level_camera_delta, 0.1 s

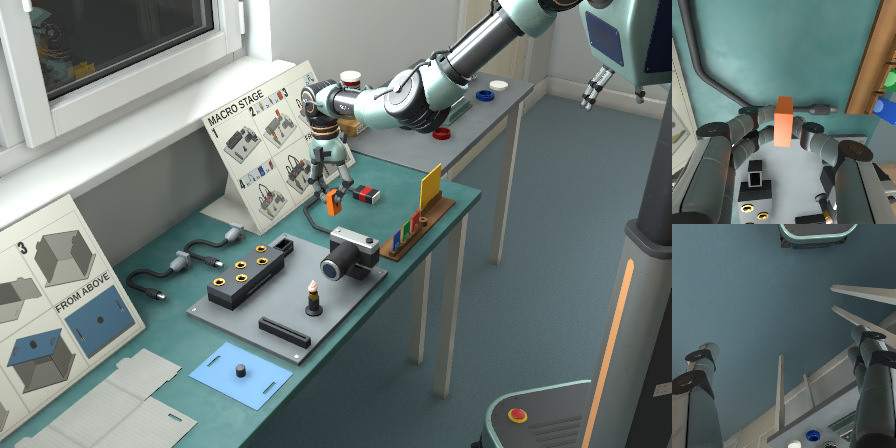R 688 805 1786, 0 100 0, -97 0 -23, 126, tips 0 -75 146, 12 74 147, -12 74 147. L -8 928 1535, 10 99 -11, 85 -15 -51, 10, tips 0 13 145, 12 -14 146, -12 -14 146. Base. Camera 1744, 0 55 84, 100 0 0

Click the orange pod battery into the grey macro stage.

R500500500500500500500 L461496465499501500490t500476487i500520491m500520491 B500500500
